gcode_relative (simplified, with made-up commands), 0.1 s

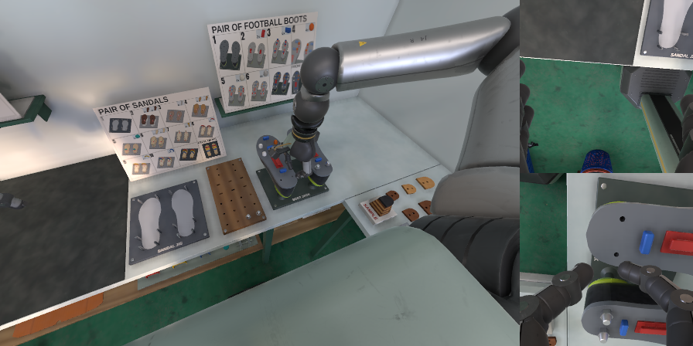R 429 -261 183, 1 0 -100, 98 19 1, 20, tips 0 -20 145, 23 103 128, 0 18 146, -23 103 129. L 453 424 333, 0 0 -100, 0 -100 0, 126, tips 0 76 145, 23 -74 147, 0 -74 147, -23 -74 147. Base. Head -21 53. Camera 123 -26 660, 56 -22 -80, -36 -93 0

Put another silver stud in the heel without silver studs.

T1 G91 G1 X-1.6 Y17.0 Z-0.2 A0.4 B-0.2 C4.1 S21.1
